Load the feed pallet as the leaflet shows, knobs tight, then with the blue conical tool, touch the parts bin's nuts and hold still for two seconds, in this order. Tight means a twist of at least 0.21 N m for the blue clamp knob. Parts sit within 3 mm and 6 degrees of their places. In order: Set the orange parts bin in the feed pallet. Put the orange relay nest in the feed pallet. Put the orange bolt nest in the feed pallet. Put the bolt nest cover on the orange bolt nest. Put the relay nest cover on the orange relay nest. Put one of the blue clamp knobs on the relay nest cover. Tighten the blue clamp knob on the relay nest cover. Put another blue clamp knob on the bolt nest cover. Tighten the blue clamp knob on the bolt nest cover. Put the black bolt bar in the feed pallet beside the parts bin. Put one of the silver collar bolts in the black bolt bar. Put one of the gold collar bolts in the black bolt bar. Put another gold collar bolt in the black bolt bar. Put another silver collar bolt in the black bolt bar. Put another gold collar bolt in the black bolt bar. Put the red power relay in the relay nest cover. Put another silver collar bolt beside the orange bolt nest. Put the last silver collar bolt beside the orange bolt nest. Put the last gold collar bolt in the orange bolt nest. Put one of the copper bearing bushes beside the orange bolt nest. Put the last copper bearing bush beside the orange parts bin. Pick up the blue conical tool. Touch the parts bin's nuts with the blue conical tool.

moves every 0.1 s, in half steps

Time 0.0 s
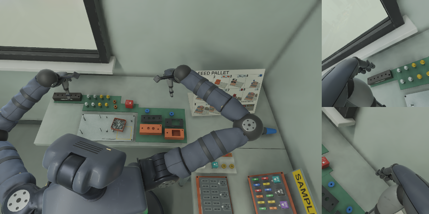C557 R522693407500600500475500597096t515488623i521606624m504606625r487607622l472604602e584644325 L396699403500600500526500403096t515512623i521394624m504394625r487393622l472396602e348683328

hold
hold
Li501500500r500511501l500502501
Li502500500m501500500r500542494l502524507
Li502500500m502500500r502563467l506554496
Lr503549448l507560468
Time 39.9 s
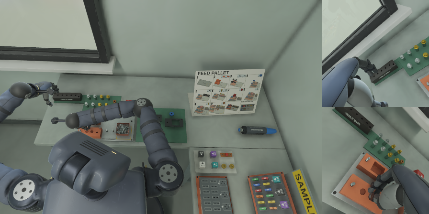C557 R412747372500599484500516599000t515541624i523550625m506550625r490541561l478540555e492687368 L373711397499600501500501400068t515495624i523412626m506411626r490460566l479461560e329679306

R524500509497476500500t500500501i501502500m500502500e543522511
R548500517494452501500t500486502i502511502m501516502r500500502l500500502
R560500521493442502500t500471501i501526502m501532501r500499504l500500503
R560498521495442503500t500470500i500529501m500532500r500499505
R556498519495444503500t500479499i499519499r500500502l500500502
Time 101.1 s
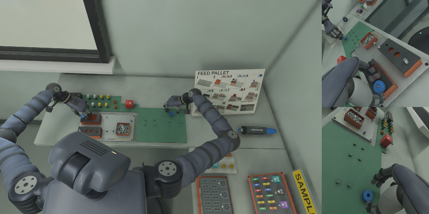C557 R533756409500600500404500526041t515519625i524575626m506575626r490540566l479539560e586694334 L400752395500600500402500519032t515477624i524430625m506430625r490459564l479461559e346698331

L500502500500448500500e467492464
L498500499499414502500r500501501
L498498496500406500500r500501501
L500500497503410500500
L502500501503416500500
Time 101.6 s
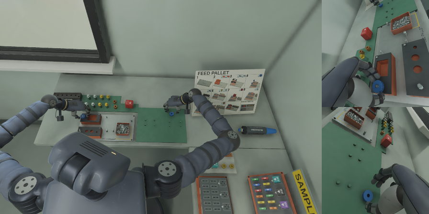C557 R533756409500600500404500526041t515519625i524575626m506575626r490540566l479539560e586694334 L400752394499600500416499445032t515477624i524430625m507430626r490460566l479461559e336695319

L502498501501422498500
L501498498500430500500t500496500i500504500m500505500e494510482
L501498498500456500500t500495500i500505500m500506500
Lt500495500i500505500m500506500
Lt500501500i500505500m500506500
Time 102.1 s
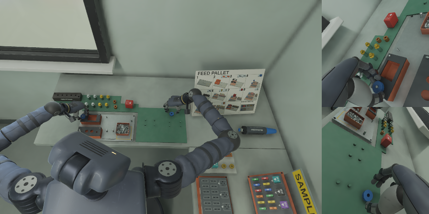C557 R533756409500600500404500526041t515519625i524575626m506575626r490540566l479539560e586694334 L400752394500600500445500416024t515474625i524435626m507435626r490460566l479461559e334696314

L499500502500500500500t500501500i500505500m500501499
Li500505500
Li500506500
Lt500493499i500503499m499504499
Lt501482495i499507497m499509497r500500498l500499498
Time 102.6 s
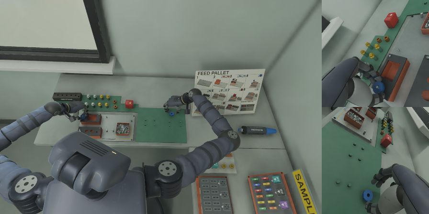C557 R533756409500600500404500526041t515519625i524575626m506575626r490540566l479539560e586694334 L400752394500600500446500416021t515475625i524439626m506437625r490460566l479461559e334696314

Lt502473491i498512495m499513495r500500497l501500497
Lr500500497l501500497
L500500500t501478493i498511496m500510496r500500497l501499498
Li497511496r500500497l501500498
Lr500500497l500500498
L500500500500502500500
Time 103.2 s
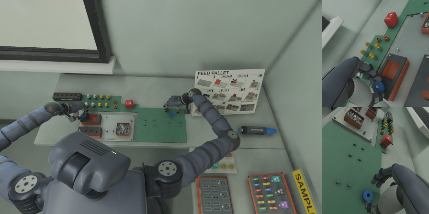C557 R533756409500600500404500526041t515519625i524575626m506575626r490540566l479539560e586694334 L400752394500600500446500416019t516473624i524439625m506438625r490460560l479460555e334696314

L500500500500514500500r500499497l500500498
L500500500500524500500
L500500500500530500500r500499498l500499498
L500500500500532500500t500476491i498513495m499511495
L500500500500530500500t499473490i498515494m499512495r499499499l500499499
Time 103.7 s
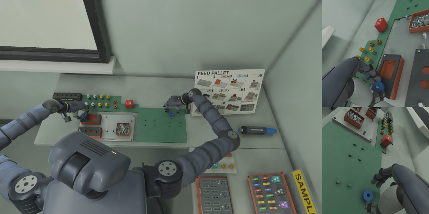C557 R533756409500600500404500526041t515519625i524575626m506575626r490540566l479539560e586694334 L400752394499600500429500430019t518473624i523439625m506438625r490459557l479460552e335696315

L500500500500530500500t498470488i498516493m499513494l500499499
L500500500500532500500i498516494r500499499
L500500500500532500500t496471489i497515494r500499499l500499499
L499500502500530500500t495472489r500499499
L499500502498530499500
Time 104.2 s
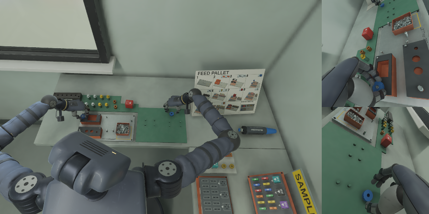C557 R533756409500600500404500526041t515519625i524575626m506575626r490540566l479539560e586694334 L400752394500600500412500453016t522471624i523440625m504439624r490457556l478458551e337697318

L499500502500532500500t492472489
L499500502500530500500
L500500500500518500500t488472489m501511495
hold
Lt485473489
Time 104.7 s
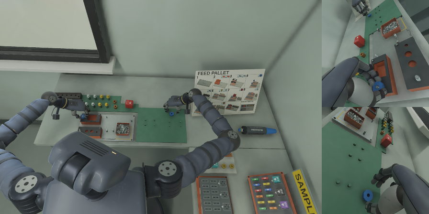C557 R533756409500600500404500526041t515519625i524575626m506575626r490540566l479539560e586694334 L400752394500600500405500470016t524471624i523440625m504440624r490457556l478458551e339699321

hold
R500502500 Lt493479493i499512496m501509496
R502510501 Lt495493498i500504499m501503499
R502520501500498500500 L499498502t500501500i500499500m500499500
R500526500 Lt499502500i499498500m499498500
